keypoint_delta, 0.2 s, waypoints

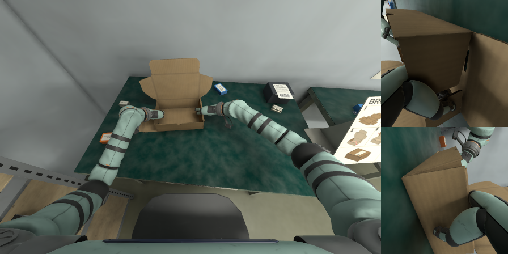R 60 536 445, -26 80 54, -96 -27 -6, 10, tips 13 34 103, 18 55 104, 3 57 104. L -176 537 444, -19 65 73, -98 -14 -13, 0, tips 12 -31 104, 18 -41 105, 3 -41 104. Base. Head 0 49. Camera 1345, 0 83 55, 100 0 0

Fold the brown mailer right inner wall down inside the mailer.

R488498498513499502530509502t504526486i499488495m500493497 L500504501499501499499501499t504470483i496522488m500505498 B500500500
